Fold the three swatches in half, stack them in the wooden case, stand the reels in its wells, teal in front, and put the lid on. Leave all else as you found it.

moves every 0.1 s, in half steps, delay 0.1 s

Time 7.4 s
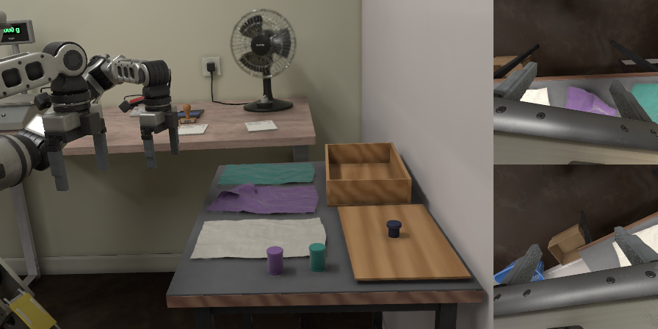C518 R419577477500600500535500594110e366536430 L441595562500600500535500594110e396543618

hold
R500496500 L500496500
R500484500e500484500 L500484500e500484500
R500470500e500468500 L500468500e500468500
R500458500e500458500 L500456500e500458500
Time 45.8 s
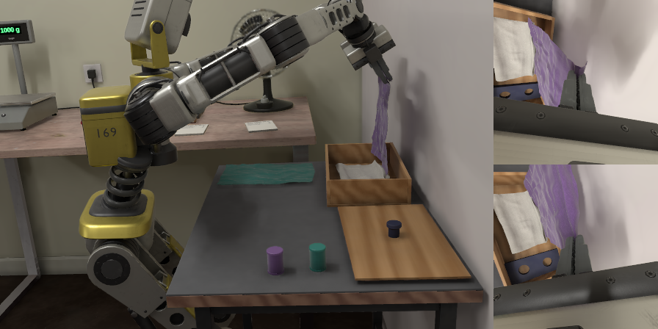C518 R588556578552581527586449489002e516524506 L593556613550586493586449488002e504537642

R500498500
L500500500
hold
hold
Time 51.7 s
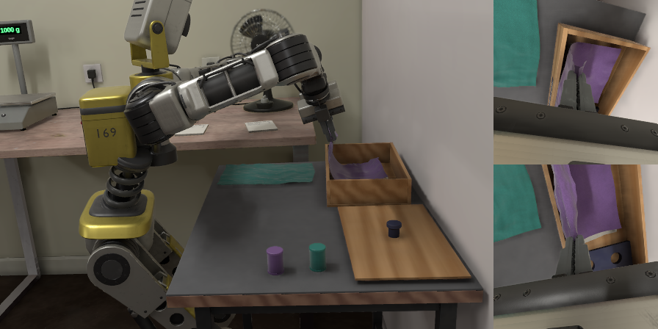C518 R553595583530590530595473487002e519532498 L557597619527596496595473487002e489555668

R573556495 L573552495500500500500
R575552496500500502500 L575550496
R573550495 L573548497500500500500
R568548494 L569550496
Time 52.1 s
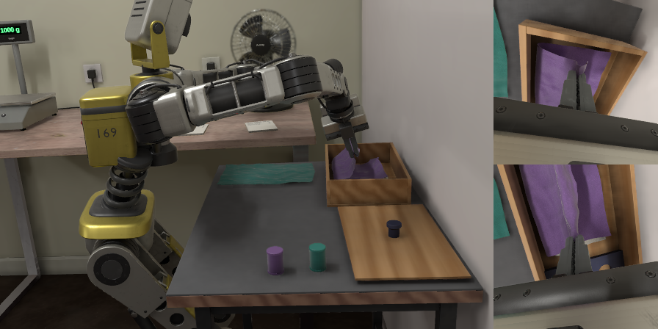C518 R568607582529591530596474487002e522543502 L573608618526597496596474487002e497560658

R562546493 L560548495
R554544495 L552544495502500500500
R542540495 L544538495
R534532495500500500516 L534532495500500500516
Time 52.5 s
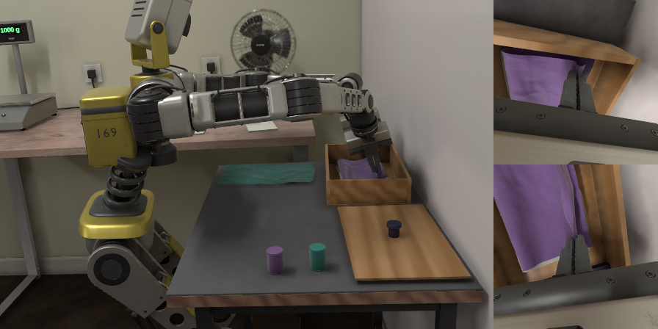C518 R582618581529591530596474487002e523553508 L586618617525597496596474487002e505564645

R520518496 L520518498
hold
hold
hold
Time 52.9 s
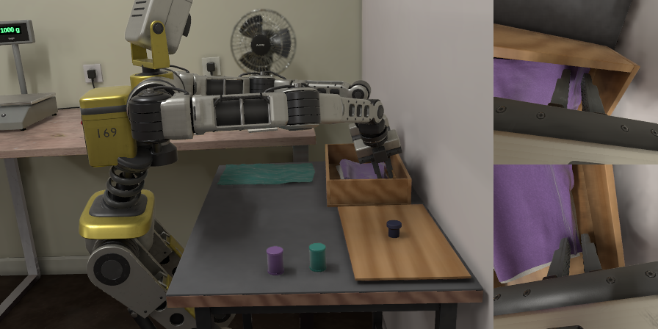C518 R586622580529591530596474487018e523558512 L591623616525597496596475487018e507566637

hold
hold
R500476502 L500476500
R500450502 L498450500
R496426501 L496424501e503456512
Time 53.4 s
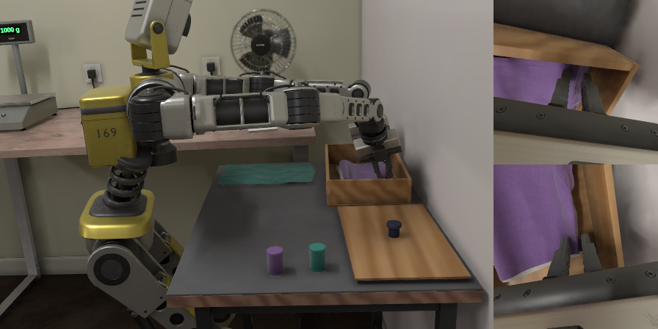C518 R587619581529591530596474487018e523555511 L591619616525597496596474487018e507563638

R489418504500500502503 L489414504500500502503
R458436515497500507500 L460432515501500506500
R426466528496500511505e495456497 L426464526500498510504
R409488534495500513500e497466503 L407488536501498514500
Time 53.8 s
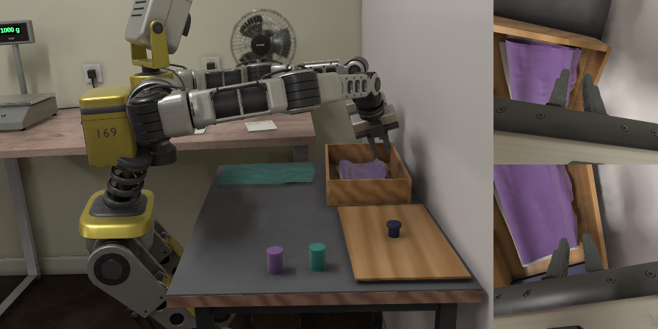C518 R582605582527592530596476487021e523547510 L587605618524597497596476486021e506556643

R403500535493500516504e495478507 L401500535501500514503
R401506535495500515500 L399506536501500516500
R401508535495500515506 L399510536501498516506
R403514535493500516500 L401518535501498516500
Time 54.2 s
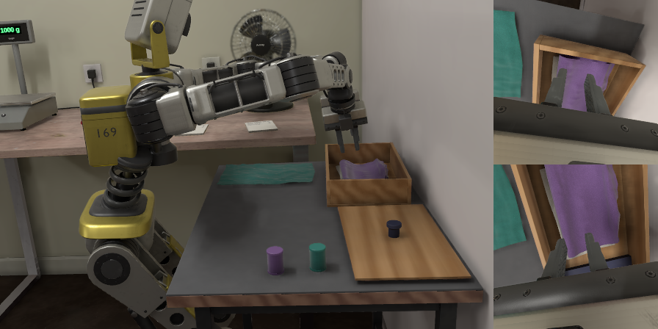C518 R562604590517595526598486488029e522541511 L566603625514599498598486487028e495556661

R405524535495500515500 L403528535501498516500
R416544530495500513500 L414546531501500514500
R434560524496500511500 L429562523502500510500
R455558518498500509500 L452560516502500508500
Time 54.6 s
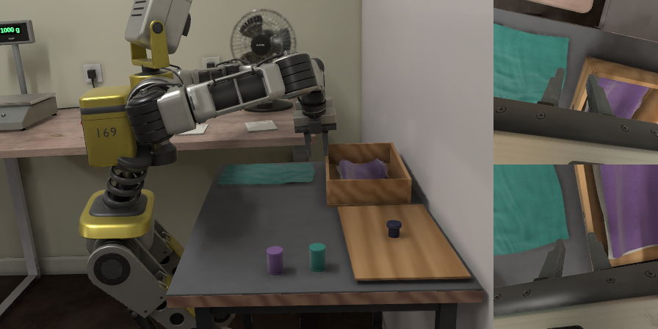C518 R541610597507597522599496488035e521542516 L545609633504600499599496488034e484560673

R473544510 L473548510e482510512
R488524503500500502500 L489526504
L496508501
hold
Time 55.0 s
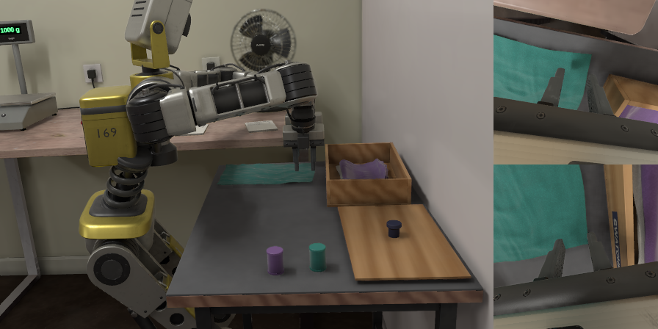C518 R534619599503598521599500488035e521546519 L538619635501600500599499488034e479562676

hold
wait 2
R500514502 L500514500500500502500
R500528502 L500528500
R498534500 L500536500
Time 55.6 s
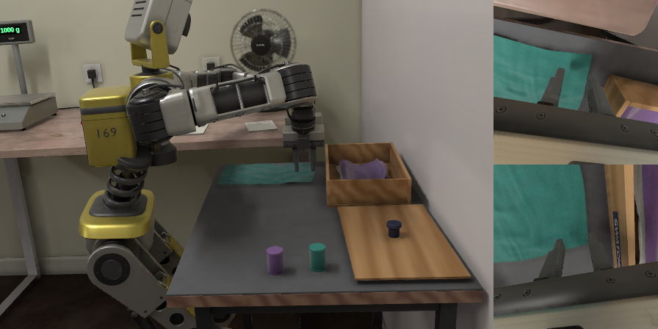C518 R534620599503598521599500488035e521547519 L538621635500600500599500488034e479563676

R498532500 L500532500
R498526500 L498526500
R500518500 L500516500
R500508500 L500508502
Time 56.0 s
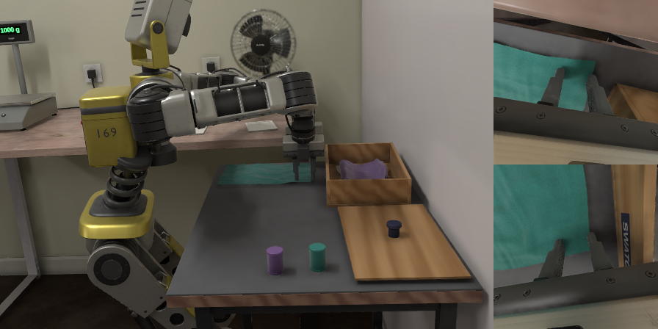C518 R534627600503598521599500488035e521551520 L538628635500600500599500488034e479566676

R500506500498498500490 L500504500500498500490
R500506500498500500490 L500504500500498500490
R500506500500500500490 L500504500500500500490
R502506500500500500490 L500504502500500500490
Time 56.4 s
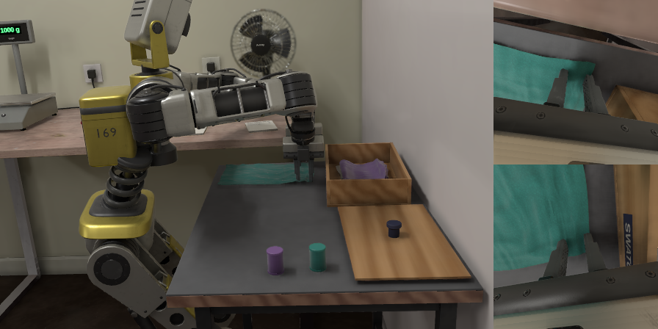C518 R534627600503598520599500488025e521551521 L538628635500600500599500489025e479566676

R502506500500500500490 L500504502498500500490
R502506498500500500491 L500506502498500500493
R502506498500500500492 L500506502500500500494
hold
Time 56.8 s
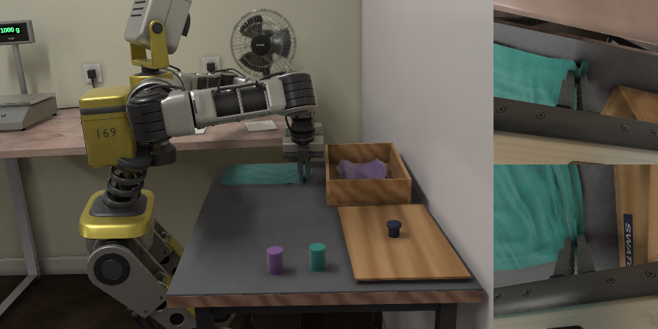C518 R534627600503598521599500488007e521551521 L538628635500600500599500489006e479566676

R502506498498500500495 L500504500500500500495
hold
hold
hold
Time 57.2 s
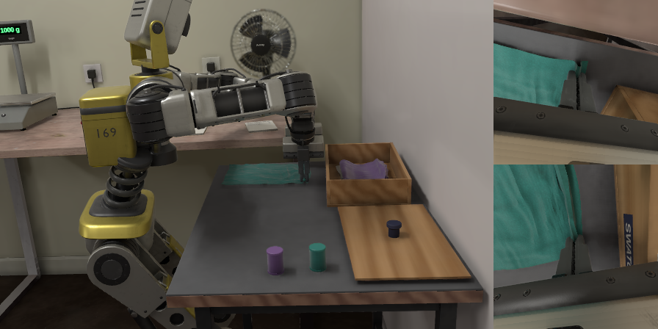C518 R534627600502598521599500489002e521551521 L538628635500600500599500489002e479566676

R502484498 L502482500
R502458498500502498500e498464498 L502456500
R502426500499502494500e495446495 L500426502501500494500
R500408500497500488500 L500408500499502486500
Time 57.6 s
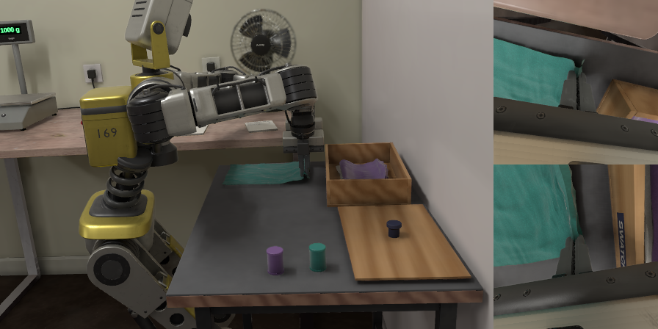C518 R534619600505598520599498488002e521545520 L538619635502600500599498488002e478563677

R500400500499500484500 L500400502499502484500
R500398500498500482500 L500398502497500484500
R500398500496500482500 L500396500497500484500
R500398500497502484500 L500396500499500484500e485460507
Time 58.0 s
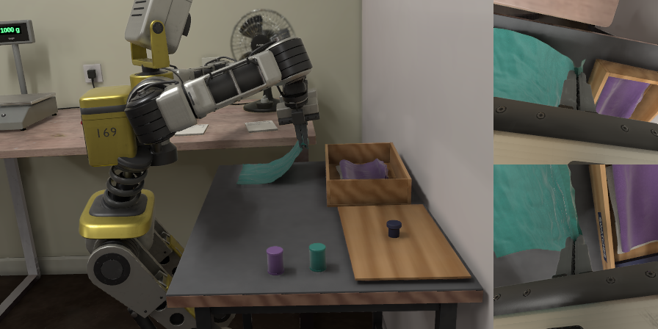C518 R534599600516597519598486488002e519534519 L538599635513599498598487488002e475557679

R500398500497502484500 L500398500498500482500
R500398498496500482500 L500398500498502482500
R500398500498500482500e468440503 L500396500499502484500
R502398500498500482500 L502396500499500484500
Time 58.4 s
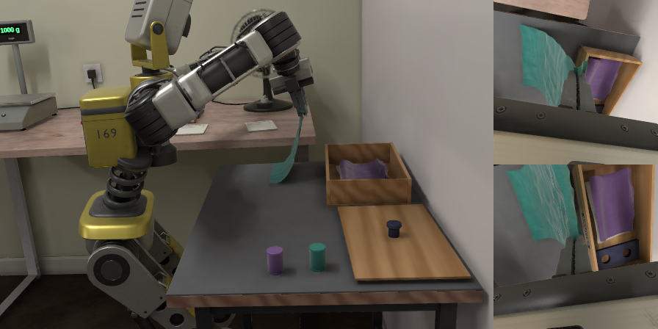C518 R534573600530594517595472487002e511518518 L538573635527596496595472487002e472548680

R505398497497500484500 L507398496499500484500
R512400489497502484500 L514402491499500484500
R529412475499502486500 L531412475499500484500
R549426459499500488500 L550426459497500488500
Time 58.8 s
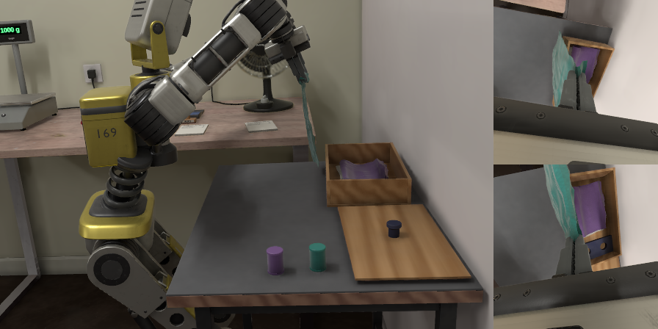C518 R536554598540590515592462487002e506510518 L540554634537593495592462488002e474542678

R566454447498500492500 L568456447498500492500
R576480443 L578482443e557472443
R585496449499500496500 L585498449501500496500e553480442
R589502458499500494500 L592504460501500494500e549488442
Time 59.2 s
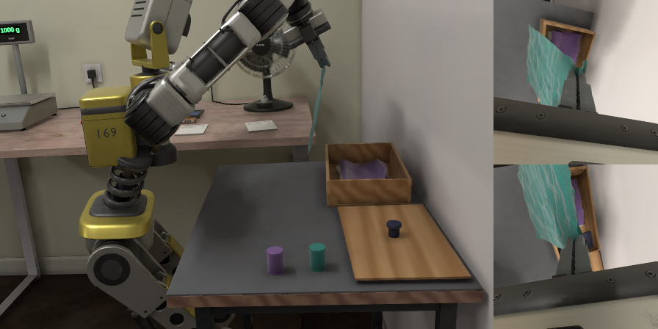C518 R553545585544588515589457488002e507510510 L558545621542591494590458488002e489534664

R590508473498500492500 L595510474498500492500
R593512484498500490500 L595514486498500490500
R590516491498500490500 L590516491499500488500
R582516493500500492500 L585516494500500490500
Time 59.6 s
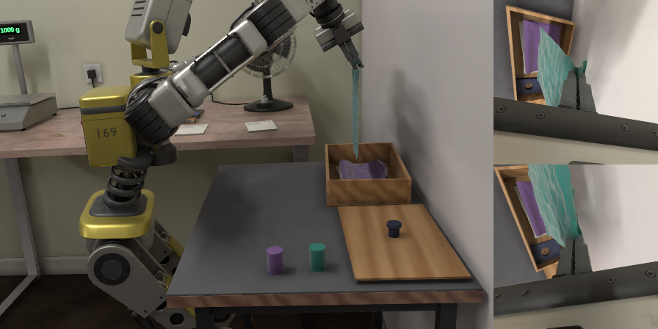C518 R573548581549586514587452488002e511516512 L578548616547588493587453488002e498534652

R572514493500500492500 L573516495500500492500
R562512493498500492500 L562516495498500492500
R550512495499500494500 L553514497
R540510496 L542512497499500494500
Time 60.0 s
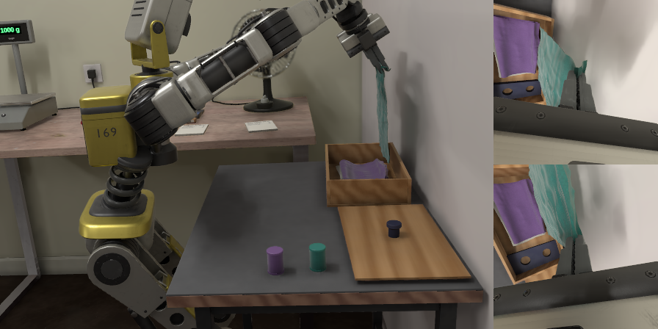C518 R587551579553584513585448489002e514521518 L592551615550586492585449488002e503535642

R523506495499500496500 L524506497
hold
hold
R500498500500502500500
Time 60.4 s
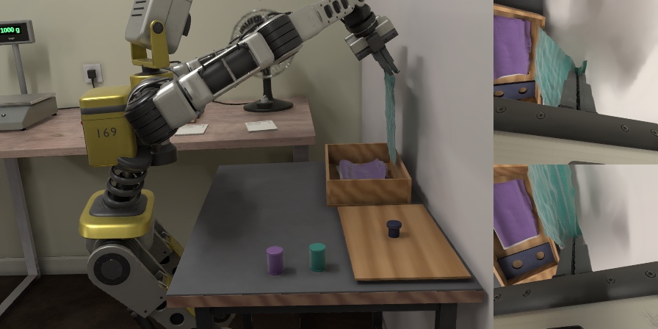C518 R590551579554583513584447489002e514523519 L595552615552585492584447488002e504535639

R500500500
hold
hold
hold
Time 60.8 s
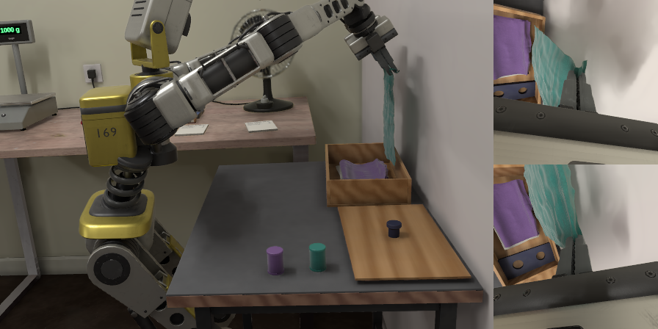C518 R590551579554583513584447488002e514523519 L595552615552585492584447488002e504535640

hold
hold
hold
hold
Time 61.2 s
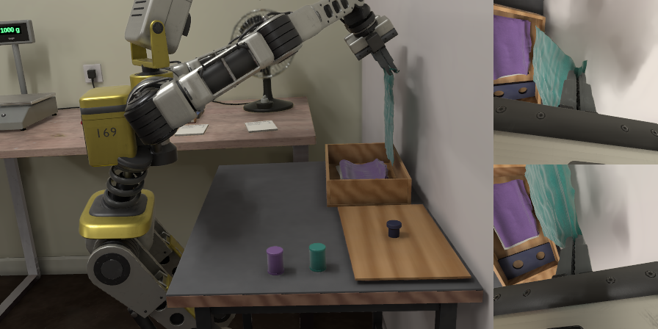C518 R590551579554583513584447488002e514522519 L595552615552585492584447488002e504535640

R502514500 L502514502
R502526502 L504526501
R500532502 L502534502
R492530502 L494530501
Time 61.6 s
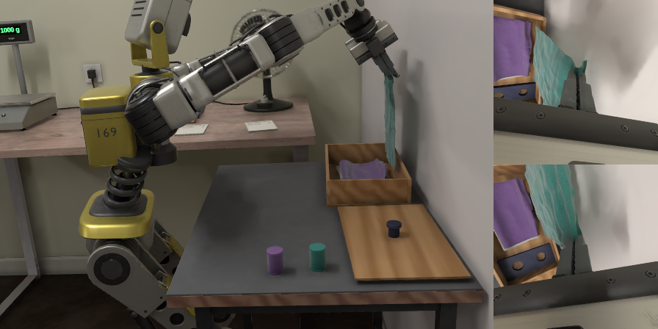C518 R591555579554583513584447488002e515524519 L596556615552585492584447488002e504537640

R476522503500500502500 L474520503500500502500e487508535
R458512505501500504500 L457512507501500504500
R446506507501500506500 L446508507501500506500
R440510509502500508500 L440512509502500508500
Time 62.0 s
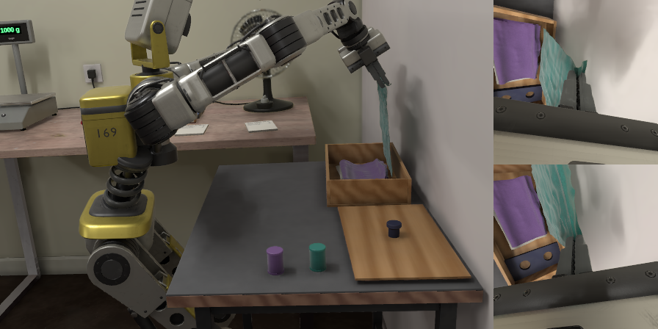C518 R582559580552584514585449488002e515522513 L587560616550586493585449488002e501540650

R436522507502500510500e493482479 L437522509502500510500
R433534510501500512500e494488481 L433534510501500512500
R435546510501500512500 L435546510501500514500
R439558509501500514500 L439558509501500514500
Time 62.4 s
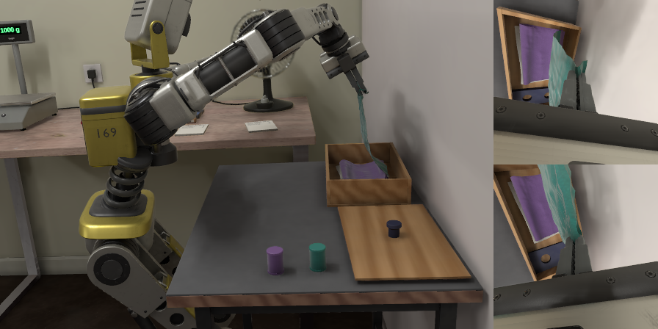C518 R568567583545588515589456488002e514520508 L573567618543590494589456488002e495544660

R444566506501500514500 L442566506503500514500
R446570507503500514500 L444570508503500516500
R448572507503500514500 L449572509501502516500e477524527
R450572507501500514500 L450572507501502514500e477522525
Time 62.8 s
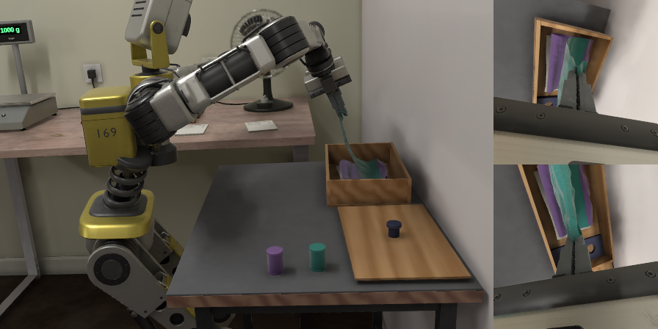C518 R556582584536592516593466487002e516525506 L561582620533594495593466487002e490550667

R458560505501500512500 L459560507503500512500
R468546505502500510500 L468546505502500510500
R484524501 L482524502
hold
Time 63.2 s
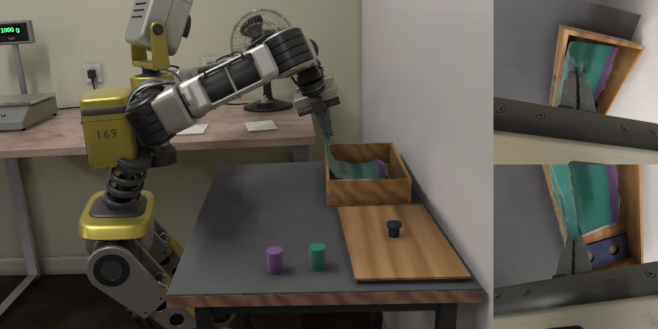C518 R549592585530594517595472486002e518529506 L554593621527596496595473486002e487554670

hold
hold
R500500500
hold
R500500500498500500500 L502498500
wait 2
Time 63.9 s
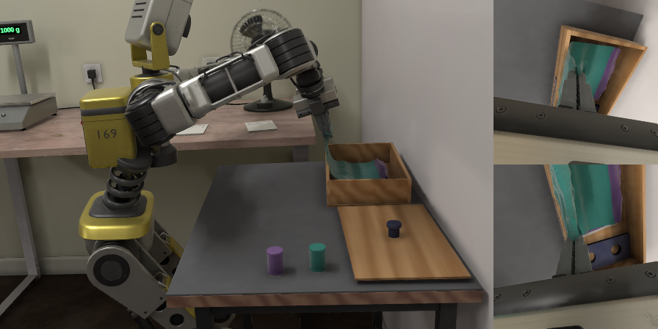C518 R549592585530594516595472487002e518529506 L554592620527596496595473486002e487554670

hold
R516514497 L516514497
R533530493 L532530495
R553544491 L551546491
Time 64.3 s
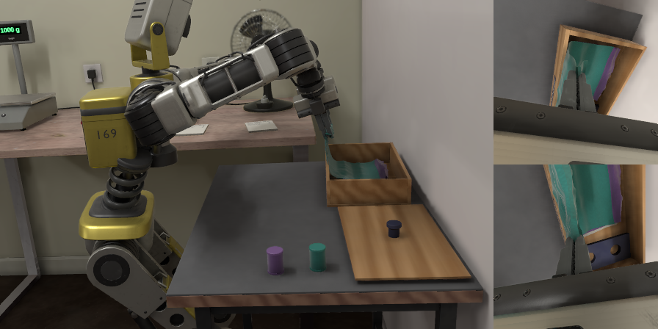C518 R550593585530594516595472487002e518530506 L555593620527596496595473486002e488554670

R565550490500500502500 L563550491500498500500
R570552491 L568552494
R571550495 L569550496500500502500
R567548496500500500500 L567548498
